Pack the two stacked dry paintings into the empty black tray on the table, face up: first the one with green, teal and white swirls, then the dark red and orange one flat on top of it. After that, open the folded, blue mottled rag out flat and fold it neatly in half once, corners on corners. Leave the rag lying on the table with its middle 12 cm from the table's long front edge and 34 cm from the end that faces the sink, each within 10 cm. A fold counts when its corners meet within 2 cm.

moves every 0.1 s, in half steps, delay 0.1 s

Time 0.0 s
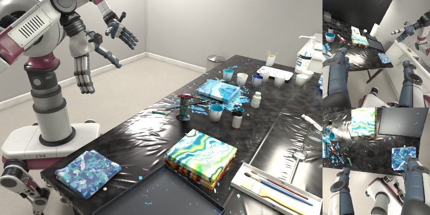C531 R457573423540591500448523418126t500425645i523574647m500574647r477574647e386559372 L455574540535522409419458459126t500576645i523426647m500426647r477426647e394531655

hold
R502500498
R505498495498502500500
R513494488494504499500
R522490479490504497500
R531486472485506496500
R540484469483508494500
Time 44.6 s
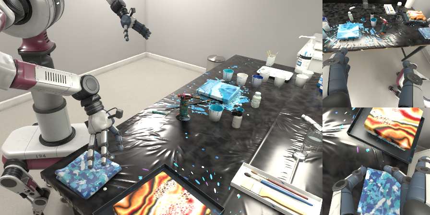C531 R466632399542584466462482409038t500469645i523598633m500525646r477603629e391542373 L471583590553561441425500434126t500576645i523426647m500426647r477426647e386496649

R477510527514530486500t500503499i500504496m500497499r500500501
R479510525515528488500t500512498i500502498m500490497r500497503e496518502
R482510520513524488500t500500501i500503497m500511503r500501499
R486508516509518491500
R491504511505514493500
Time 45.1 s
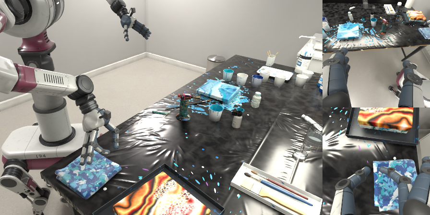C531 R461634405544583466441498419027t500475644i523602630m500520645r477601631e390545373 L471583590553561441425500434126t500576645i523426647m500426647r477426647e386496649

R495504507m500505501r500502498
R498502502
Rr500503498
Rr500503497
Rr500502498
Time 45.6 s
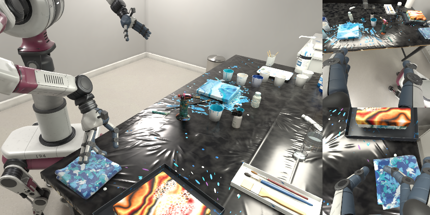C531 R460634406544583465438500421033t500474645i523602629m500525646r477602630e390546374 L471583590553561441425500434126t500576645i523426647m500426647r477426647e386496649

Li500495498r500495498
Li500487494r500487494
Li500477487r500477487
hold
Li500484489r500484489
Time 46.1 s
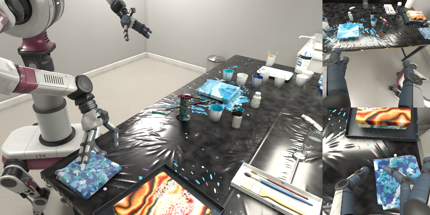C531 R460634406544583465438499421033t500474645i523602629m500525646r477603629e390546374 L471583590553561441425500434126t500576645i523407637m500426647r477407637e386496649

Li500491492r500491492
Li500494495r500494495
hold
R500502500
R504514498503500506500
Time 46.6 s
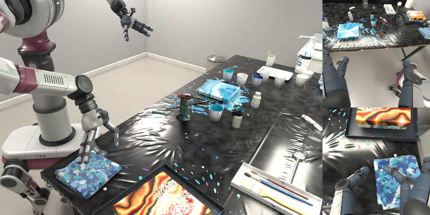C531 R460634406544583465438499421033t500474645i523602629m500525646r477603629e390546374 L471583590553561441425500434126t500576645i523397629m500426647r477397629e386496649

R505530493505500511500
R509542491508500517500
R509546491506500519500
R507542495506498515500
R503536496503498510500
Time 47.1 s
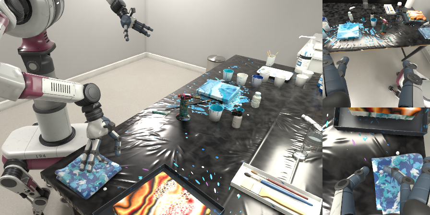C531 R462645404532590470439495421033t500474645i523602629m500525646r477603629e393551375 L471583590553561441425500434126t500576645i523397629m500426647r477397629e386496649

R500530498
R498526500
R500516500
R500506500
hold
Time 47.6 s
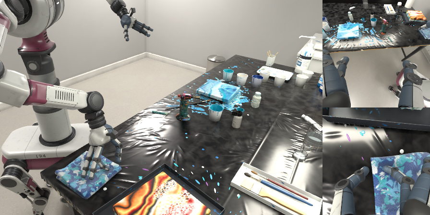C531 R462650404531591471439495421034t500474645i523602629m500525646r477603629e394554376 L471583590553561441425500434126t500576645i523397629m500426647r477397629e386496649

hold
R500500498t500504500m500496500
R497500494
R495500493t500505500m500495500
R495502495t500505500m500495500
R496502497t500504500m500496500
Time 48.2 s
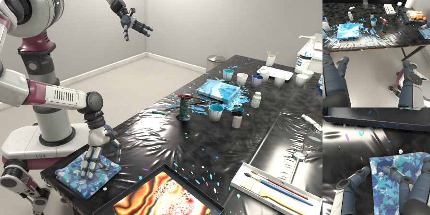C531 R461650403531590471439495421026t500477645i523602629m500520646r477603629e393553376 L471583590553561441425500434126t500576645i523397629m500426647r477397629e386496649

R495502495t500504500m500496500
R495500495t500504500m500496500
R495500495t500504500m500496500
R497502494t500504500m500496500
R497502494t500505500m500496500
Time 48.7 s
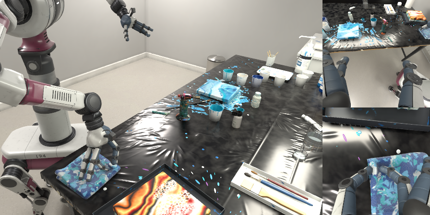C531 R460650402531590471439495421014t500483645i523602629m500515646r477603629e393552376 L471583590553561441425500434126t500576645i523397629m500426647r477397629e386496649

R495500495m500496500
R495500495t500505500m500496500
Rt500505500m500496500
Rt500505500m500496500
Rt500506500m500495500
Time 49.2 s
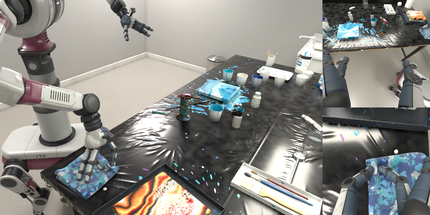C531 R459651401531590471439495421006t500487645i523602629m500511647r477603629e392551375 L471583590553561441425500434126t500576645i523397629m500426647r477397629e386496649

R502500502t500506500m500494500
R507494507495500505500t500507499m500493499
R512488517491500507500t500508497m500489496r500499501
R516490530491492505500t500519490i500496504m500472485r500495504
R517494540494482501500t500528483i500494505m500459472r500494505
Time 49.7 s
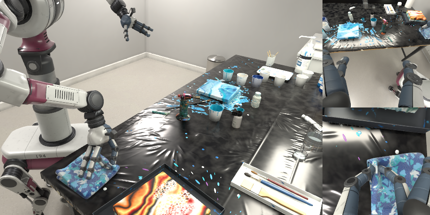C531 R461649404528590467441489420002t500490646i523602630m500510648r477602630e395555377 L471583590553561441425500434126t500576645i523397629m500426647r477397629e386496649

R516498548496476499500t500531480i500494505m500456467r500494505e509526511
R519500554498474498500t500530481i500494505m500457468r500494505e507528511
R519502556498472498500i500494505r500494505
R519500556498470496500i500493505r500493505
R518500558499470496500r500493504
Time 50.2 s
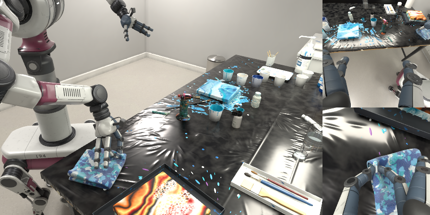C531 R466649418537588472462487408001t500491646i523593637m500509647r477593637e398562380 L471583590553561441425500434126t500576645i523397629m500426647r477397629e386496649

R517500556500470498500r500494504
R523502557498470498500i500495503r500494504
R530502559498472498500i500494503r500493504
R536500564500474498500i500494503r500496502e524534527
R543500567500476498500i500495502
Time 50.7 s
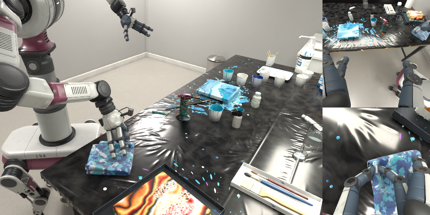C531 R473649434545587481487486402000t500491646i523584642m500509647r477583643e403568385 L471583590553561441425500434126t500576645i523397629m500426647r477397629e386496649

R547500569500478500500i500495502r500498501
R551500568500480500500i500495502
R551500568500482500500r500497501
R551500566502482500500e538526544
R549500564502480500500e534524542
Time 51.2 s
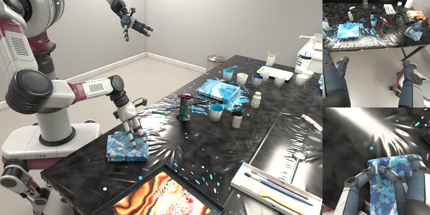C531 R487649452547588490505486401000t500491646i523578645m500509647r477580644e414576396 L471583590553561441425500434126t500576645i523397629m500426647r477397629e386496649

R544500559500482500500r500498501
R536498548500486500500
R527498535500490500500
R514500518500494498500
hold
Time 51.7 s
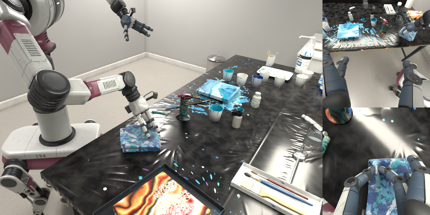C531 R495649463548587495516485402000t500491646i523578645m500509647r477578645e421579404 L471583590553561441425500434126t500576645i523397629m500426647r477397629e386496649

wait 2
Rt500526484i500502499m500461473r500502499
Rt500510493i500510495m500481488r500512494
Rt500490499i500518490m500506498r500518489
Rt500483500i500518489m500516500r500517490
Rt500481500i500513491m500519500r500512491
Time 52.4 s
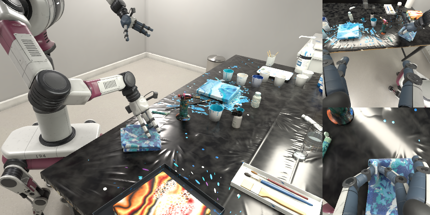C531 R495649463549587495516485402010t500485645i523593637m500513645r477593637e421579404 L471583590553561441425500434126t500576645i523397629m500426647r477397629e386496649

Ri500509492m500515501r500510492
Rt500494500i500506495m500506500
Rt500499500
Rm500499500
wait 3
R500490500
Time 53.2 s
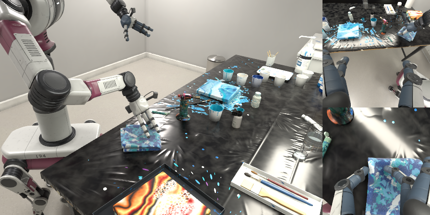C531 R495649463549587495516485402035t500473645i523603629m500526646r477602629e421579404 L471583590553561441425500434126t500576645i523397629m500426647r477397629e386496649

R500470500
R494454501502500500500
R482446502504500501500e493482479
R460454503506500501500e480484470
R432472505512500498500e465486460
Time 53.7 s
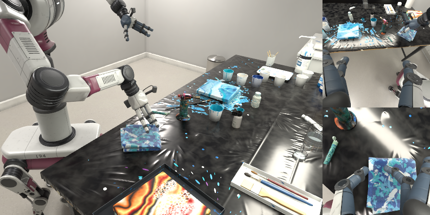C531 R493639464549587497516488402035t500473645i523603629m500526646r477602629e419575399 L471583590553561441425500434126t500576645i523397629m500426647r477397629e386496649

R420486504514498498500e456488457
R420492504514498500500e457488461
R434494504512500500500e464488470
R450496504508500501500
R470498502504500499500
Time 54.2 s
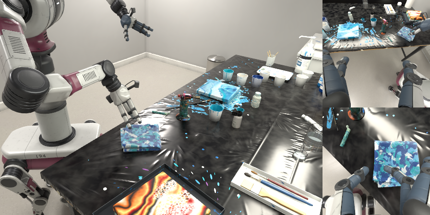C531 R474635465549587507517498401035t500473645i523603629m500526646r477602629e410571390 L471583590553561441425500434126t500576645i523397629m500426647r477397629e386496649

R488500500502500500500
hold
hold
R502514500501506504500
R502528498503510508500
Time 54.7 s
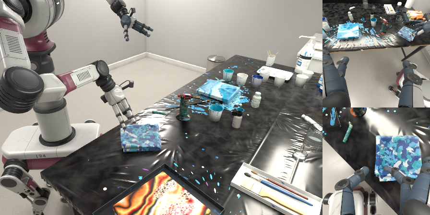C531 R471635465549587508516500401035t500473645i523603629m500526646r477602629e409571390 L471583590553561441425500434126t500576645i523397629m500426647r477397629e386496649

R502536498504514512500
R503540496504516512500
R504538498503512508500
R500534498503508506500e495518511
R500530498
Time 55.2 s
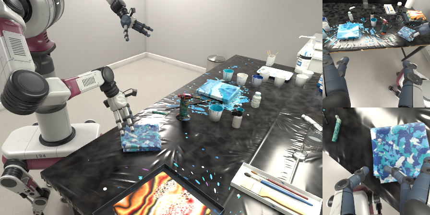C531 R472645465543590505505504400035t500473645i523603629m500526646r477602629e410576393 L471583590553561441425500434126t500576645i523397629m500426647r477397629e386496649

R500526500
R500516500
hold
hold
hold
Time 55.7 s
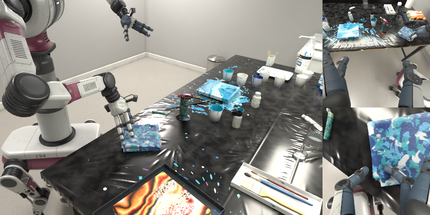C531 R472649464542591505503504400035t500473645i523603629m500525646r477602629e409577394 L471583590553561441425500434126t500576645i523397629m500426647r477397629e386496649

R500500498t500505500m500495500 Lt500492500m500509500
R499500494 Lt500488500m500512500
R501500492t500505500 Lt500489500m500511500
R501500494t500505500m500495500 Lt500491499m500511499
R501502494t500505500m500495500 Lt500492500m500511500
R499502494t500505500 Lt500493500m500511500
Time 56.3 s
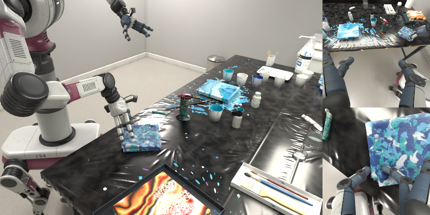C531 R472649463542591505504504400023t500479645i523603629m500520646r477602629e409576393 L471583590553561441425500434103t500563645i523397629m500442647r477397629e386496649

R499500494t500505500m500495500 Lt500494500m500512500
R499500494t500505500m500496500 Lt500493499m500512500
Rt500505500m500496500 Lt500493499m500512500
Rt500505500m500495500 Lt500492499m500512500e510482487
Rt500505500 Lt500492500m500512500e517470478
